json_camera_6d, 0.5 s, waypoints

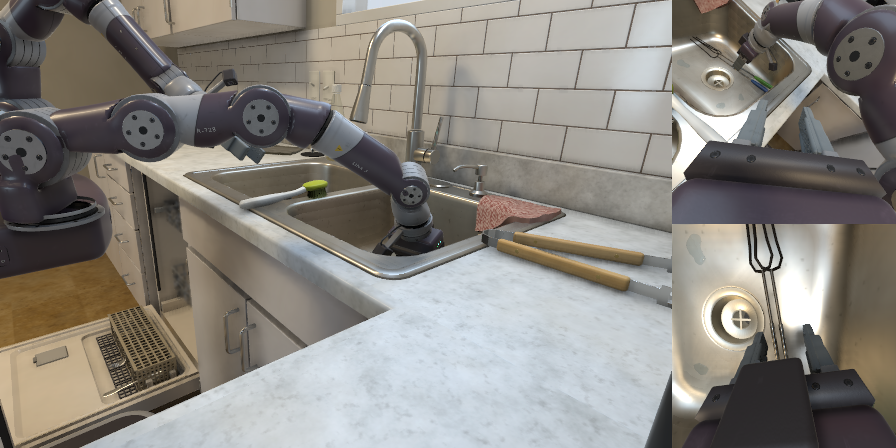R 172 110 831, 20 80 57, 77 23 -59, 52. L -161 -133 753, 74 63 -24, -34 4 -94, 45. Camera 425, 2 -95 -33
{"right": {"position": [0.172, 0.110, 0.831], "rotation": [0.605, -0.559, 0.567, 0.771, 0.231, -0.594], "gripper": 0.052}, "left": {"position": [-0.161, -0.133, 0.753], "rotation": [0.583, -0.776, -0.239, -0.335, 0.038, -0.941], "gripper": 0.045}}

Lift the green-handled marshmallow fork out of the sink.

{"right": {"position": [0.172, 0.113, 0.833], "rotation": [0.605, -0.559, 0.567, 0.771, 0.232, -0.594], "gripper": 0.017}, "left": {"position": [-0.161, -0.132, 0.754], "rotation": [0.584, -0.776, -0.240, -0.335, 0.038, -0.941], "gripper": 0.045}}
